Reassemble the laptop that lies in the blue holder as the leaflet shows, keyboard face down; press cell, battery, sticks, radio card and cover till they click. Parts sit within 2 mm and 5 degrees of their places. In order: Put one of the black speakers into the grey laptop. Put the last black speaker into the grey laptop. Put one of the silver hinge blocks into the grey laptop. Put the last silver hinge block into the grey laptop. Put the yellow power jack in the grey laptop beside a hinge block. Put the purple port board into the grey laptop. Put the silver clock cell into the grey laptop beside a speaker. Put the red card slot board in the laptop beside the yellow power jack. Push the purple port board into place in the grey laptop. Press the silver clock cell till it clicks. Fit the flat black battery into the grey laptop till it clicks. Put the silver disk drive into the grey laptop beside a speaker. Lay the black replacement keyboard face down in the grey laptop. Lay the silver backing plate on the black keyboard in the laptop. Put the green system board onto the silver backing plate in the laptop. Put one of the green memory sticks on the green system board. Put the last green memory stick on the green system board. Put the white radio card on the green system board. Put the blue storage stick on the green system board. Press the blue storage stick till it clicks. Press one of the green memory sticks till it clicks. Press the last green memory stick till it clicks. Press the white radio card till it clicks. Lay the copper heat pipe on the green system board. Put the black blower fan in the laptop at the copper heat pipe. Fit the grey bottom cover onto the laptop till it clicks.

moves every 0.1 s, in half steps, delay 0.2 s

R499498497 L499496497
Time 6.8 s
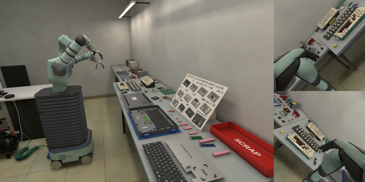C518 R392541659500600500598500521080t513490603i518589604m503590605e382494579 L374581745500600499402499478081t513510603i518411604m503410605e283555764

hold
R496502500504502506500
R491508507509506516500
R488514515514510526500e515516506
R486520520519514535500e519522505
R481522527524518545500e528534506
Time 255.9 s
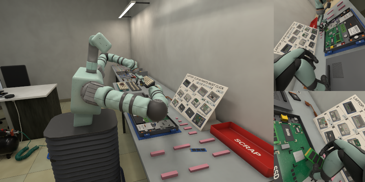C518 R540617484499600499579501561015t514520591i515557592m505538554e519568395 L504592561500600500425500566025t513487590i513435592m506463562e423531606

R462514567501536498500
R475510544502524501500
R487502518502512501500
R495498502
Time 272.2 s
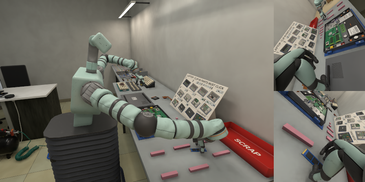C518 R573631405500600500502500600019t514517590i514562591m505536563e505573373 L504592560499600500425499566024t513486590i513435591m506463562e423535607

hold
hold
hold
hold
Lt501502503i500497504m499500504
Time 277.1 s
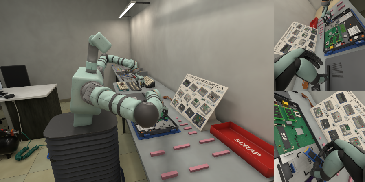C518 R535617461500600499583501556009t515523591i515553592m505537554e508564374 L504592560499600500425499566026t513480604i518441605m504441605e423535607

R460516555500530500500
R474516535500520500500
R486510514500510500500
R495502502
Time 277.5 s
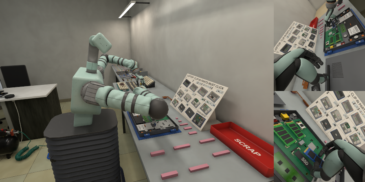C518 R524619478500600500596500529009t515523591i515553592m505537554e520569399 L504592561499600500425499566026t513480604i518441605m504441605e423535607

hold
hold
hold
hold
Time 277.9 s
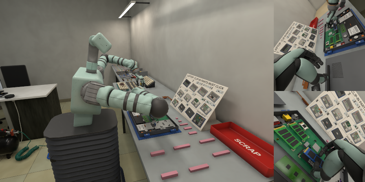C518 R522621481500600499597500525009t515523591i515553592m505537554e521571403 L504592561499600500425499566026t513480604i518441605m504441605e423535607

R499498497
R500498496
hold
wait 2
R500508496508502501500
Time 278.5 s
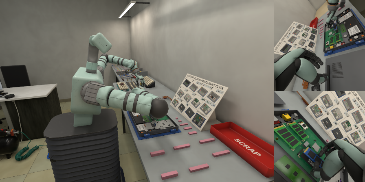C518 R523621480500600499597500525009t515523591i515553592m505537554e521571403 L504592561499600500425499566026t513480604i518441605m504441605e423535607

R498520495515504501500
R498524495512502502500
R497524497
R498514499
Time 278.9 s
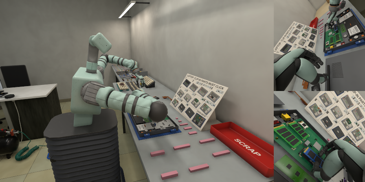C518 R522625480499600507597500524009t515523591i515553592m505537554e519575399 L504592561499600500425499566026t513480604i518441605m504441605e423535607

R498502499
hold
hold
Rt500502499i500497499
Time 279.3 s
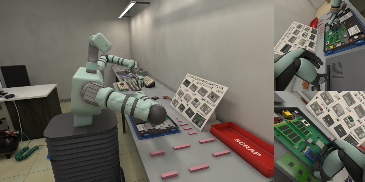C518 R522627480498600507597500524009t515523591i515553592m505537554e518577399 L504592561499600500425499566026t513480604i518441605m504441605e423535607

Rt500501500i500499500
Rt500499500i500501500
Rt500498500i500502500
Rt500497500i500503500
Rt499494500i499507500m500499504
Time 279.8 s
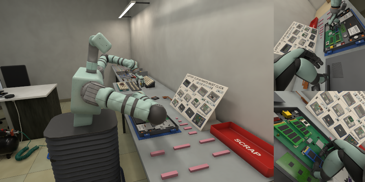C518 R522627480498600507597500524010t515523591i515554592m505537554e518577399 L504592561499600500425499566026t513480604i518441605m504441605e423535607

Rt499496500m500499506
Rm500499506
R498496499m500500504
R498486499
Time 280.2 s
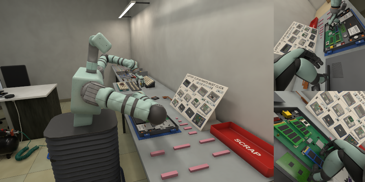C518 R522627480498600507597500524018t514518591i514561592m505536560e518577399 L504592561499600500425499566026t513480604i518441605m504441605e423535607

R499474497
R499468497m500500501
R498470499
R498482499
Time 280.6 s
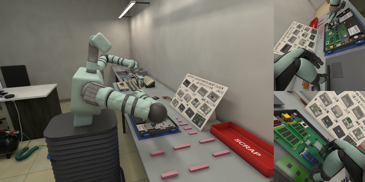C518 R522624480499600507597500524018t514518591i514561592m505536562e519575399 L504592561499600500425499566026t513480604i518441605m504441605e423535607

hold
R499496497
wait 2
Rt511506502i499506502m500500505
Rt531521500i500524507m499509526
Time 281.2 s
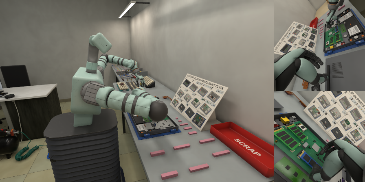C518 R522621480498600507597500524019t514517591i514561592m505536562e519572399 L504592561499600500425499566026t513480604i518441605m504441605e423535607

Rt540538491i503545499m498545542
Rt531549478i507545491m499581524
Rt506551471i507533484m500581495
Rt491536477i506513491
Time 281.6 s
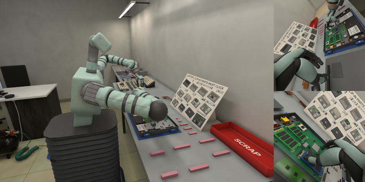C518 R522621480498600507597500524027t556551585i516604594m503578606e519572399 L504592561499600500425499566026t513480604i518441605m504441605e423535607

Rt494515488i503505495m500511493
Rt495501501i499493507m500495504
Rt496489509i493469520m499462516
Rt488477512i492440522m500427500
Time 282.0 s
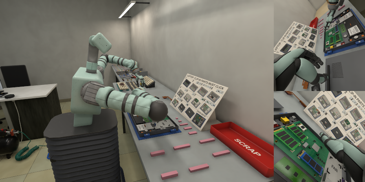C518 R522621480498600507597500524022t552584563i521616586m504622592e519572399 L504592561499600500425499566026t513480604i518441605m504441605e423535607

Rt479467507i496434512m502425469
Rt473464497i499456502m502455460
Rt479474494i501477497m502486471
Rt488486495i500492498
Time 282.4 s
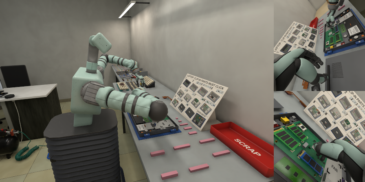C518 R522621480498600507597500524000t535558574i514555608m504542582e519572399 L504592561499600500425499566026t513480604i518441605m504441605e423535607

Rt495495497i501495499m500499496
hold
R499496497501494496500t499499499
R497494497505484493500t499499499i500499500
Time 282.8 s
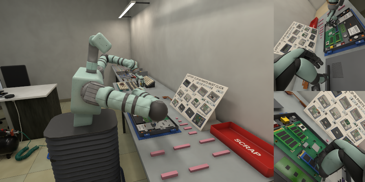C518 R522621480498600507597500524000t519538568i514542605m505537563e519572399 L504592561499600500425499566026t513480604i518441605m504441605e423535607

R495492496505472491500
R497488497504464489500
R497488497505460487500
R497488497506456485500
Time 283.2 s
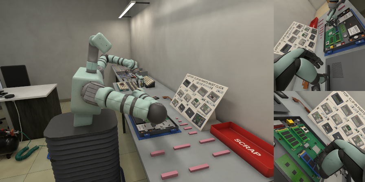C518 R522620480503599510592494539000t518537567i515540605m505537563e518573395 L504592561499600500425499566026t513480604i518441605m504441605e423535607

R497488497506452483500
R497486497508452484500
R498488495507458488500
R498490495504466489500e485476471
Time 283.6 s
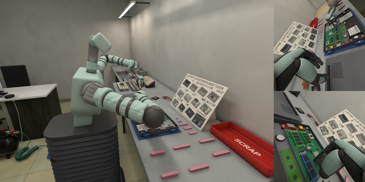C518 R522617480511598517569480570000t518537567i515540604m505537563e512571382 L504592561499600500425499566026t513480604i518441605m504441605e423535607

R497492497504474491500
R498494499504482495500
R498496499503490499500
hold
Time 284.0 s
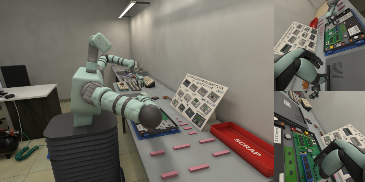C518 R522616479513597522552474581000t518537567i515540604m505537563e510567377 L504592561499600500425499566026t513480604i518441605m504441605e423535607

hold
hold
R497516501498500499500
R497536501
R498538499
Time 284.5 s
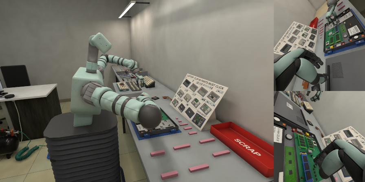C518 R522616479513596523550474583000t518537567i515540604m505537563e509567376 L504592561499600500425499566026t513480604i518441605m504441605e423535607

R496534499
R496528499
R496526499
R498528499i500501500
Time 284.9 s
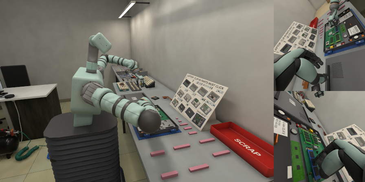C518 R522623480513597522549474583000t518537567i515539604m505537563e509573377 L504592561499600500425499566026t513480604i518441605m504441605e423535607

R500524500i500501500
R502510501
R500492500
R498478499i500501500
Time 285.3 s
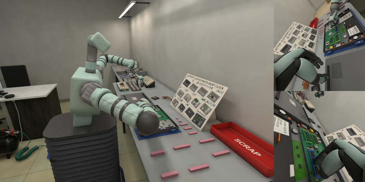C518 R522624479514596524549473583000t518537567i514540605m505537563e508574377 L504592560500600500425499566026t513480604i518441605m504441605e423535607

R497466503i500501500
R490474520i500501500
R488490543i500501500e525510546
R488500562i499500500e534522564
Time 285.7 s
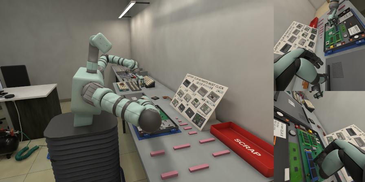C518 R522620480513597522550474583000t518537567i515539604m505537563e509571377 L504592561499600500425499566026t513480604i518441605m504441605e423535607

R484502571i499500500
R483502573i500501501
R484502566i500502501
R486514544
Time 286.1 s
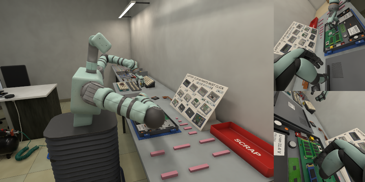C518 R519620495513597522550474583000t518537567i515538604m505537563e517577395 L504592561499600500425499566026t513480604i518441605m504441605e423535607

R493524519
R497528503
R499528497
R499530497
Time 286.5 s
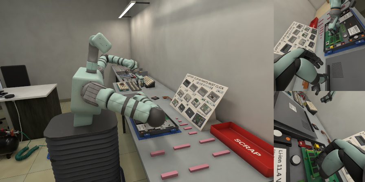C518 R517623503513597522550474583000t518537567i515540604m505537563e518582401 L504592561499600500425499566026t513480604i518441605m504441605e423535607

R500524500i500501500
R500510500
R500492500e507484505
R500478500i499500500
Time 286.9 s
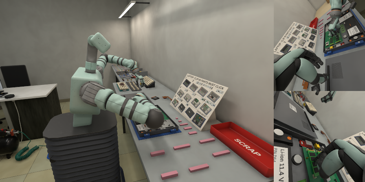C518 R517624503514596523550473583000t518537567i515540604m505537563e517583401 L504592560499600500425499566026t513480604i518441605m504441605e423535607

R501468498i500501500
R513476500
R530492505
R546504509
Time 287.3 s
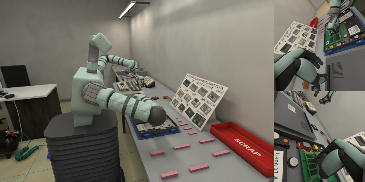C518 R518620503513597522550474583000t518537567i515539604m505537563e519579402 L504592561499600500425499566026t513480604i518441605m504441605e423535607

R550512510
R530520505
R508524501
R498524499
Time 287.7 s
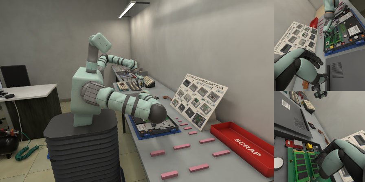C518 R526621506513597522550475583000t518537567i515538604m505537563e519578403 L504592561499600500425499566026t513480604i518441605m504441605e423535607

R497528497i499504501
R497528497i499505502
R499524497i499502501
R500510500i499502501
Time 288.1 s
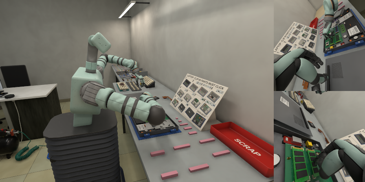C518 R528624506514596523549473583000t518537567i515539604m505537563e518580403 L503592560500600500425500566026t513480604i518441605m504441605e423535607

R502494501
R500478500e507476505
R498466499i500501500
R494474498
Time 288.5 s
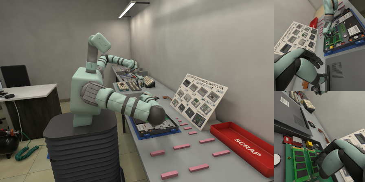C518 R528623506513597522550474583000t518537567i514540605m505537563e519578403 L504592561499600500425499566026t513480604i518441605m504441605e423535607

hold
hold
Ri500501500
hold
